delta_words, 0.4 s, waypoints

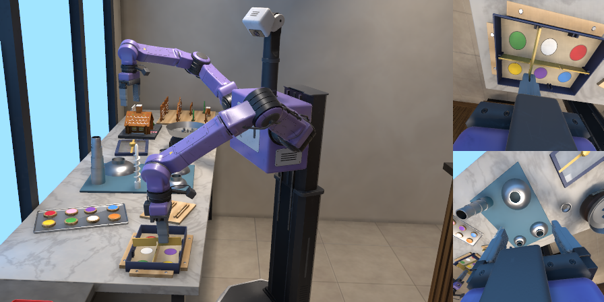R -396 412 1915, 0 100 0, 32 0 95, 94. L -159 653 1177, 7 100 0, 2 0 100, 2. Base. Camera 723, 1 31 95, 100 -3 0

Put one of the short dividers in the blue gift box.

R right 0 L left 3 down 10 away 1 tipleft 1 close 2 B500500500
